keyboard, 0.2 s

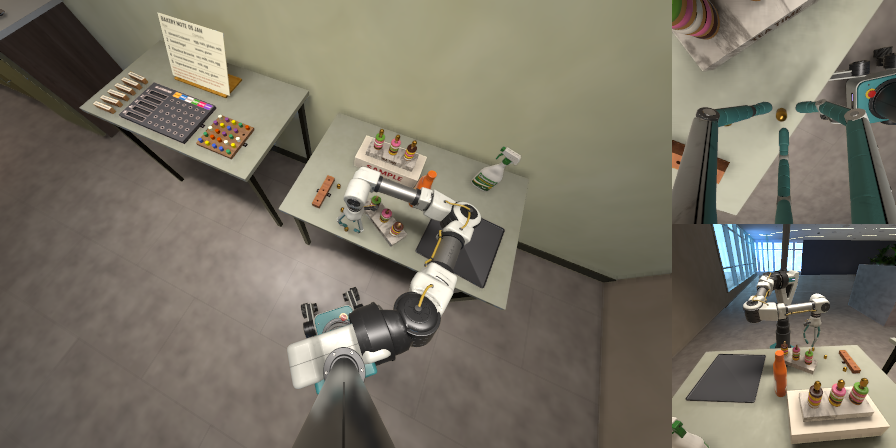R 70 968 374, 0 100 -1, -43 0 -90, 38, tips 0 -26 200, 22 13 199, -22 13 199. Base. Camera 1038, 0 93 37, 100 0 0

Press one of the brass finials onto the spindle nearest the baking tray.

> a5 f14 w1
